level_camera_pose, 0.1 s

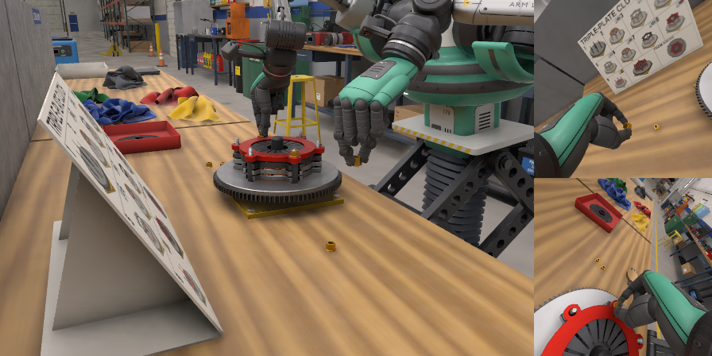R -10 222 969, 1 100 -1, -30 1 95, 1, tips 17 35 124, 16 58 126, 7 45 63, -10 43 56, -22 42 51. L 127 181 625, -1 100 1, 85 0 53, 1, tips 16 -36 124, 16 -59 125, 7 -45 63, -10 -43 56, -22 -42 51. Base. Camera 342, 0 32 95, 100 1 0
R498555492501600499470501595001t500500500i500500500m500500500r500500500l500500500 L532545406499600501585500553001t500500500i500500500m500500500r500500500l500500500 B500500500

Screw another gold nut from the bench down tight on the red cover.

Rt501512496i502485495l501499501 L532545406499600501585500553000t501487496i502513496r500501501l501501501
